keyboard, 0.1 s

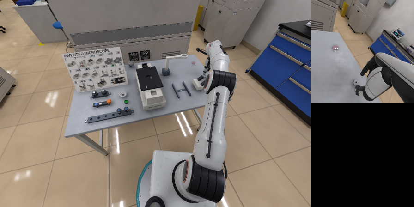R 462 643 837, -1 100 -1, 72 1 70, 23, tips 22 35 177, 22 97 178, 9 62 106, -14 57 94, -30 55 84. Base. Camera 1435, 0 80 60, 100 0 0

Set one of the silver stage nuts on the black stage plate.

> d1 f5
